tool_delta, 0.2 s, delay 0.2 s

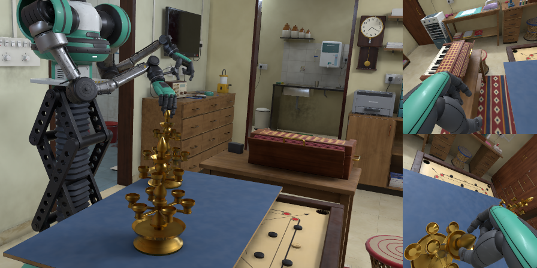R -123 249 1630, 2 100 1, 63 0 -77, 19, tips 16 23 124, 15 70 125, 7 45 63, -10 43 56, -22 42 51. L -76 120 2002, 3 93 -36, -100 0 -7, 28, tips 15 -17 124, 15 -76 126, 7 -43 74, -10 -40 66, -22 -39 60. Base. Camera 581, 1 20 98, 100 -6 0

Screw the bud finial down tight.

R500500501500499423501t499500500i500501500m500498508r500498506l500498504 L501500500500500500501t500500500i500500500m500500500l500500499 B500500500
